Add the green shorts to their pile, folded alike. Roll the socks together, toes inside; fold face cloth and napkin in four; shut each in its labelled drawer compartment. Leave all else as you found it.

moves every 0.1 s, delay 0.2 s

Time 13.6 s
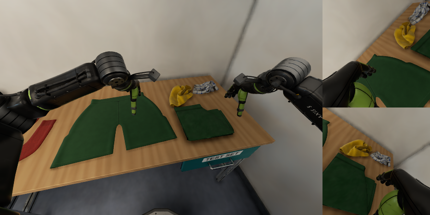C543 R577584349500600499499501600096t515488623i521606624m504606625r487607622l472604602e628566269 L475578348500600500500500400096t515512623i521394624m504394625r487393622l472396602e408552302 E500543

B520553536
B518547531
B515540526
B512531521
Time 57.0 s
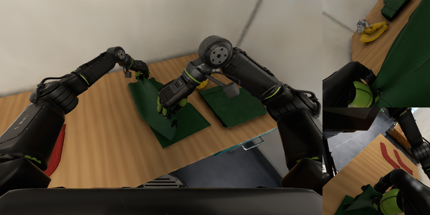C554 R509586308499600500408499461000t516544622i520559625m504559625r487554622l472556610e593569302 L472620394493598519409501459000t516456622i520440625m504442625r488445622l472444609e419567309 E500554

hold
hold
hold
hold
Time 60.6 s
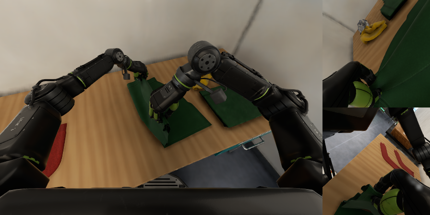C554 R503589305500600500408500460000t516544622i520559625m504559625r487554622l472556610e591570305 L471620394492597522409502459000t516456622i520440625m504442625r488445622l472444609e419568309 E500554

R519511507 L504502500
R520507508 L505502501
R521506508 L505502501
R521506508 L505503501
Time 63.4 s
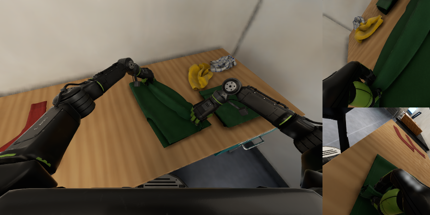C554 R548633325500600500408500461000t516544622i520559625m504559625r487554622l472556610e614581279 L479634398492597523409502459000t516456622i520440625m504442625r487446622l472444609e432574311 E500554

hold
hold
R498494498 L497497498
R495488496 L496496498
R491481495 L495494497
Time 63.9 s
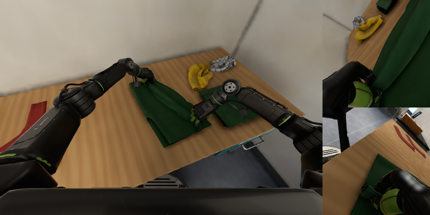C554 R548633325500600500408500461000t516544622i520559625m504559625r487554622l472556610e614581279 L479634398492597523409502459000t516456622i520440625m504442625r487446622l472444609e432574311 E500554

R489476494500500499500 L494492497
R487474493 L493492497
R485476493 L493492497
R485477492 L493492496
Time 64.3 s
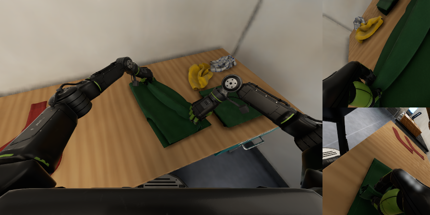C554 R545625324501600500408501460000t516544622i520559625m504559625r487554622l472556610e614580280 L478632397492597523409502459000t516456622i520440625m504442625r487446622l472444609e429573311 E500554

R485477492 L493492496
R484478492 L493493496
R483478492 L494493497
R483479492 L494493497
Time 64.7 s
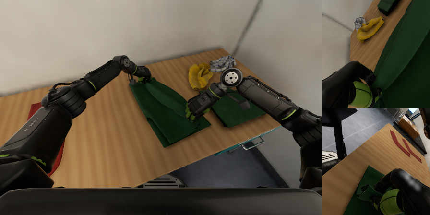C554 R539617321501600500408501460000t516544622i520559625m504559625r487554622l472556610e613578283 L475629396491597523409502459000t516456622i520440625m504442625r487446622l472444609e425572310 E500554

R483479492 L495493496
R482480491 L494493496
R481481491 L494493496
R481482491e492494512 L494494496
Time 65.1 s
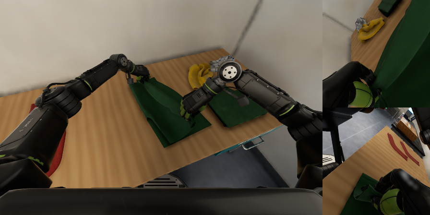C554 R531607318501600500408501460000t516544622i520559625m504559625r487554622l472556610e610576287 L473626395492597523409502459000t516456622i520440625m504442625r487446622l472444609e422572309 E500554

R481483490 L494494496
R480484490 L493494496
R478486490 L494495496e495495500
R478488489 L494496496
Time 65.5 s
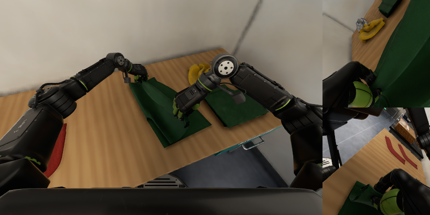C554 R523600314501600500408501460000t516544622i520559625m504559625r487554622l472556610e606574293 L470624394492597523409502459000t516456622i520440625m504442625r487446622l472444609e418571308 E500554

R477489489 L493495496
R477490489 L494496496
R477491488 L494497496
R477491488 L494497496
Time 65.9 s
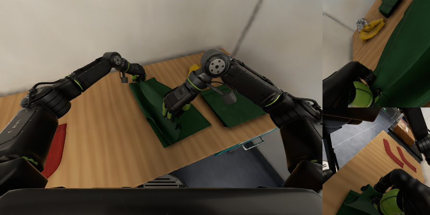C554 R513595310501600500408501460000t516544622i520559625m504559625r487554622l472556610e599573298 L467623393492597523409502459000t516456622i520440625m504442625r487446622l472444609e415569307 E500554

R477491488500500501500 L494496496
R477492489 L494496496499499500500
R478494489 L495497496
R486503492 L497498498
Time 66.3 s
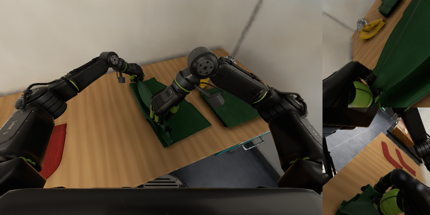C554 R503591305501600500408501460000t516544622i520559625m504559625r487554622l472556610e591573304 L465622392492597523409502459000t516456622i520440625m504442625r487446622l472444609e413569306 E500554

R495512497 L499501499
R501513499 L501502499
R502510499
L501499499501500500500
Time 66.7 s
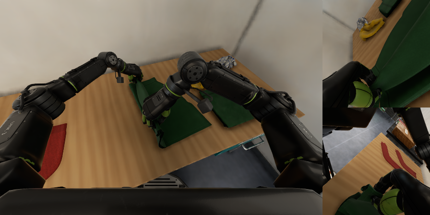C554 R497594303501600500408501460000t516544622i520559625m504559625r487554622l472556610e586574306 L464622391492597522409501459000t516456622i520440625m504442625r487446622l472444609e412569305 E500554

hold
R500499499
hold
hold
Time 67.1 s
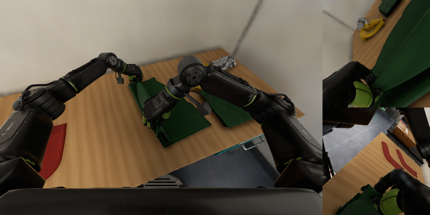C554 R498596303501600500408500460000t516544622i520559625m504559625r487554622l472556610e587576305 L464623391492597523409502459000t516456622i520440625m504442625r487446622l472444609e411570305 E500554

hold
hold
hold
hold
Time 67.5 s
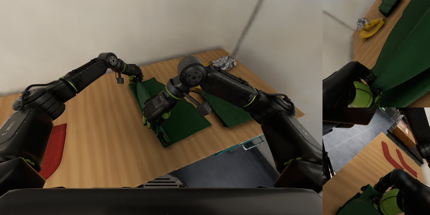C554 R498596303500600500408500460000t516544622i520559625m504559625r487554622l472556610e587576305 L464623391492597523409502459000t516456622i520440625m504442625r487446622l472444609e411570305 E500554

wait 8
R505498501 L502499499
R511496503 L503498500
R516495505 L505498500
R520495507 L506498501
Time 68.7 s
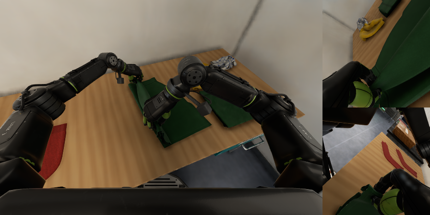C554 R498596303501600500408501460000t516544622i520559625m504559625r487554622l472556610e588575305 L464623391492597523409502459000t516456622i520440625m504442625r487446622l472444609e412570305 E500554

R522496508 L506499501
R522497508 L506498501500501500500
R522498508 L506498501
R522499509 L506498501
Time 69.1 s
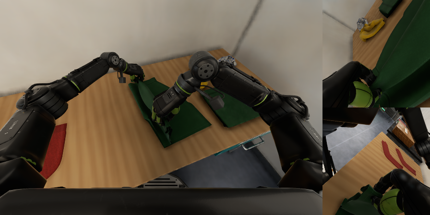C554 R506595307500600500408500460000t516544622i520559625m504559625r487554622l472556610e594574302 L466623392492597523409502459000t516456622i520440625m504442625r487446622l472444609e413570306 E500554

R522500508 L506499501
R521500508 L506500502
R520504508 L506501502
R520507508 L506501501
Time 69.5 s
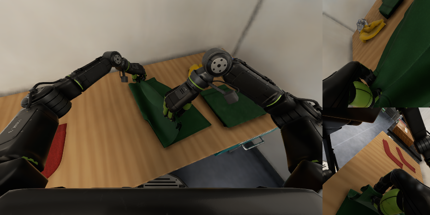C554 R516595311500600500408500460000t516544622i520559625m504559625r487554622l472556610e601573297 L468622393492597522409502459000t516456622i520440625m504442625r487446622l472444609e416570307 E500554

R519510507 L505502501
R518512506 L505503501
R517513506 L505504501
R516514506 L504504501
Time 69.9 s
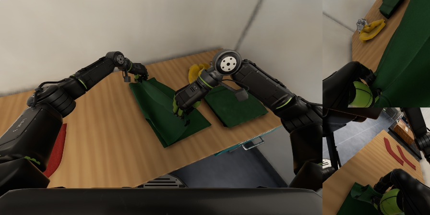C554 R523597314500600500408500460000t516544622i520559625m504559625r487554622l472556610e606574293 L471623394492597523409502459000t516456622i520440625m504442625r487446622l472444609e419570308 E500554

R516514506 L504503501
R516515506 L504503501
R515515505 L504503501
R514516505 L504503501
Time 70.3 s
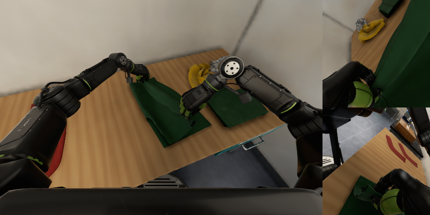C554 R532604318500600500408500460000t516544622i520559625m504559625r487554622l472556610e610575288 L473626395492597522409502459000t516456622i520440625m504442625r487446622l472444609e422571309 E500554

R513517505 L503504500
R511518504 L503504500
R509516503e504501495 L502503500
R508514502 L502502500
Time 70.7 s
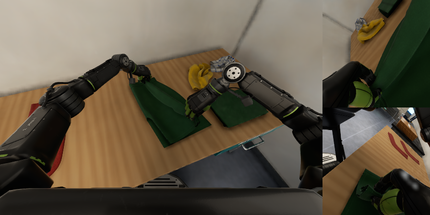C554 R538612321500600500408500460000t516544622i520559625m504559625r487554622l472556610e612577284 L475628396492597522409502459000t516456622i520440625m504442625r487446622l472444609e424572310 E500554

R506510501 L501502500
R504508500 L500501499
L499500499
hold
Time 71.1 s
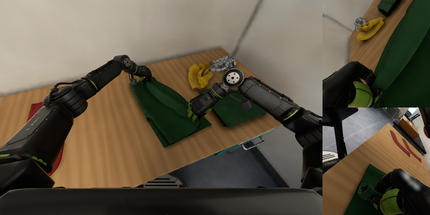C554 R542619322500600500408500460000t516544622i520559625m504559625r487554622l472556610e614578282 L476629397492597523409502459000t516456622i520440625m504442625r487446622l472444609e426572310 E500554

hold
hold
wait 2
R501503500 L499500499
R503507501 L500502499
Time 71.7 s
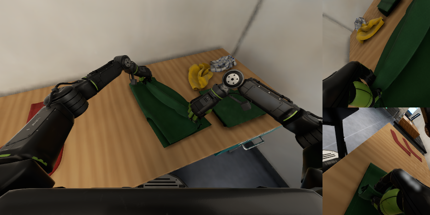C554 R542620323500600500408500460000t516544622i520559625m504559625r487554622l472556610e614578282 L476630397492597522409502459000t516456622i520440625m504442625r487446622l472444609e427572310 E500554

R505512501 L501503499
R506516502 L501504500
R507517502 L501505500
R507517502 L501505500
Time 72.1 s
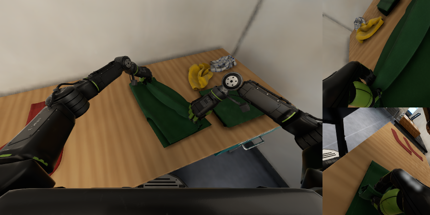C554 R544624324500600500408500460000t516544622i520559625m504559625r487554622l472556610e614579281 L477631397492597522409502459000t516456622i520440625m504442625r487446622l472444609e428573310 E500554

R506515502 L501504500
R505512501 L500503500
R504509500 L500501499501499500500t502478489
R503507500 L500500499
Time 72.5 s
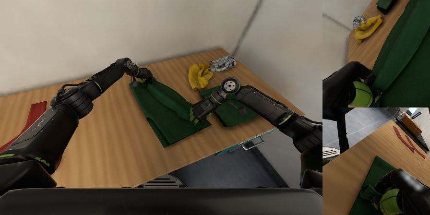C554 R547632325500600500408500460000t516544622i520559625m504559625r487554622l472556610e613581280 L478634397492597522409502459000t516456622i520440625m504442625r487446622l472444609e430574311 E500554

hold
hold
L498499499
hold
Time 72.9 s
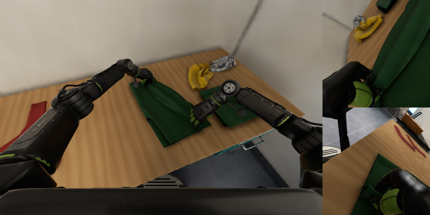C554 R548634325500600500408500460000t516544622i520559625m504559625r487554622l472556610e613582279 L478635397492597523409502459000t517456622i520440625m504442625r487446622l472444609e430574310 E500554

hold
R501499499t501515493i500487495m500493497r500500499l500501500 L500499500t501485493i500514495m500507497r500499500l500499500
R502499500t499500500i500495499m500499499r500504499l500505500 L501498500t499500499i501505498m500501499r500495500l500495500
R503499500t499490502i500501500m500502500r500507499l500506500 L501498500t499510502i501500500m500498500r500493500l500494500
R503498500t499486502i500505500m500505500r500509500l500507500 L501498500t498515503i500496500m500494500r500492499l500494500
R503498500t499485502i500507500m500506500r500508500l500508500 L502498500t498515503i500494501m500493501r500493500l500493500
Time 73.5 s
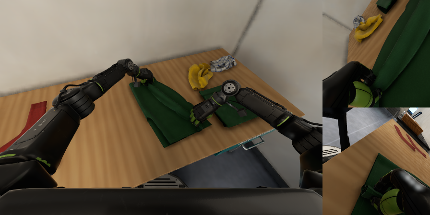C554 R548635326500600500408500460002t516542622i521559625m504559625r487557622l472559610e613582279 L479635398492597523409502459002t517458622i521440625m504441625r487443622l472441609e431574311 E500554

R502498501t500490501m500505500 L503498500t499511501i500494500m500494500r500494500l500493500
R502498501i500505500m500505500r500504500l500506500 L503498500t500505500i500495500m500496500r500495500l500493500
R502498501t500496500i500505500m500505500r500505500l500506500 L503498500t500503500i500496500m500496500r500495500l500495500
R502499500t500496500i500505500m500505500r500505500l500506500 L502498500t500503500i500495500m500495500r500495500l500495500
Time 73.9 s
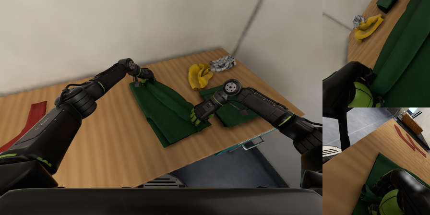C554 R550634326500600500408500461023t515527624i521565625m504565625r487566621l472567610e614582279 L480635399491597523409502459024t515474625i521434625m504434625r487435622l472433609e433574311 E500554

R502499500t500495500i500505500m500505500r500505500l500505500 L502499499t500505500i500495500m500495500r500495500l500495500
R502499500t500495500i500505500m500505500r500505500l500505500 L502499499t500506500i500495500m500495500r500494500l501494500
R502499500 L502499499r500496500
L501498499
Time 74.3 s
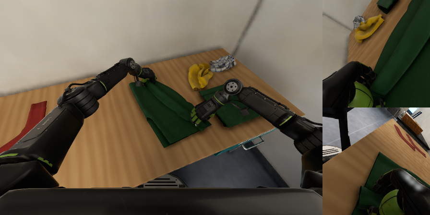C554 R551634327500600500408500460034t515522624i521571625m504572625r487572621l473574610e614581279 L481634399492597523409502459034t515478624i521428625m504428625r487428622l472426610e435574311 E500554

hold
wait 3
R498498499 L498499498
hold
L498499498
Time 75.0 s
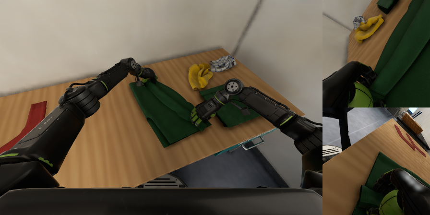C554 R552634327500600500408500461040t515520624i521574625m504574625r487575621l473577610e614581278 L482634399492597523409502459040t515481625i521426625m504426625r487425622l473423610e436574312 E500554

hold
hold
hold
R498500499501500497500 L499499498501501497500
R497501499503501493500 L499499498502501494500
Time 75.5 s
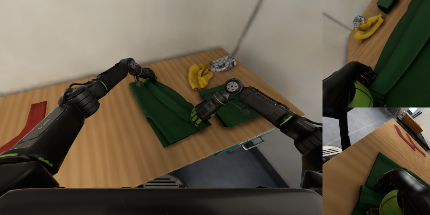C554 R551634327500600500408500461040t515520624i521574625m504574625r487575621l473577610e614581279 L481635399492597523409502459040t515481625i521426625m504426625r487425622l473423610e435574312 E500554

R497501499504501490500 L498500498504501490500
R497501498504500488500 L497500498505502488500
R498501498504499488500 L498500497506502488500
R500500499504500490500 L503499498507501489500
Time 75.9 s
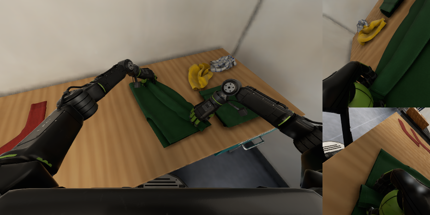C554 R551635327509600504408510462040t515520624i521574625m504574625r487575621l473577610e613581280 L481635399500597526409511460040t515481625i521426625m504426625r487425622l473423610e432577310 E500554

R504500501 L507500500507500493500
R507499502 L512499501506500497500
R510499503 L515498501505500498500e507501502
R510499503 L515498502504500499500
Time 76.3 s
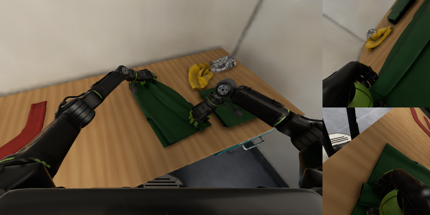C554 R552636327523597508411524462040t515520624i521574625m504574625r487575621l473577610e613580282 L483635400515592535411528464040t515481625i521426625m504426625r487425622l473423610e430583306 E500554

R509499503 L513498502504500499500
R508498503 L513498501505500498500
R508498503 L514498501505500498500
R509499503 L514498501505500499500
